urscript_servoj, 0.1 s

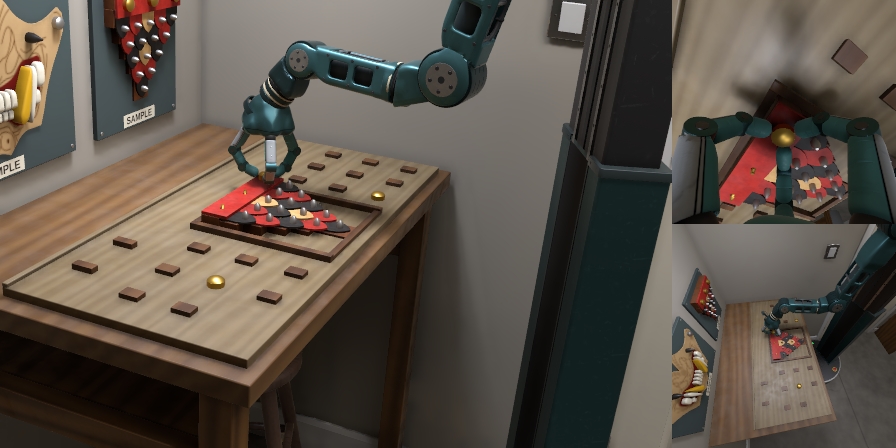R joints 29 7 87 8 -54 168, 441 -185 49, 0 1 -100, -95 33 0, 29, tips 0 -24 135, 19 11 137, -19 11 136. Torso joints 841. Base. Camera 337 1295 601, -2 -92 -39, -100 -1 7
servoj([0.5067, 0.1135, 1.5127, 0.1412, -0.9445, 2.9269])
rq_move(205)
set_thumb([0.000, -0.024, 0.135])
set_index([0.019, 0.011, 0.137])
set_middle([-0.019, 0.011, 0.136])
set_torso([0.841])
set_base([0.000, 0.000, 0.0000])

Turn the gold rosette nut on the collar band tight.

servoj([0.5066, 0.1137, 1.5146, 0.1436, -0.9458, 2.9196])
rq_move(202)
set_thumb([0.000, -0.025, 0.136])
set_index([0.021, 0.012, 0.136])
set_middle([-0.020, 0.012, 0.137])
set_base([0.000, 0.000, -0.0001])
